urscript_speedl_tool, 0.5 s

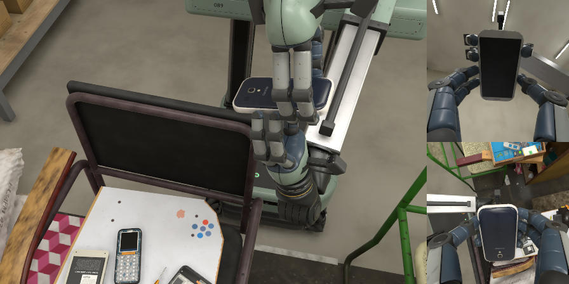R 119 341 351, 30 95 -14, -36 -2 -93, 58, tips 0 -37 145, 12 37 146, -12 37 146. L 83 368 364, -28 -96 9, 35 -2 94, 61, tips 0 40 146, 12 -38 147, -12 -38 147. Camera 739, 0 78 63, 100 0 0

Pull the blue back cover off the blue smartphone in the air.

speedl(in_tool([0.000, 0.000, 0.000, 0.00, 0.00, 0.00]), a=5) # right
rq_move(124) # right
set_thumb([0.000, -0.067, 0.016]) # right
set_index([0.000, 0.055, 0.010]) # right
set_middle([0.000, 0.055, 0.010]) # right
speedl(in_tool([0.000, 0.000, 0.000, 0.00, 0.00, 0.00]), a=5) # left
rq_move(168) # left
set_thumb([0.000, -0.054, -0.015]) # left
set_index([0.000, 0.043, -0.009]) # left
set_middle([0.000, 0.043, -0.009]) # left
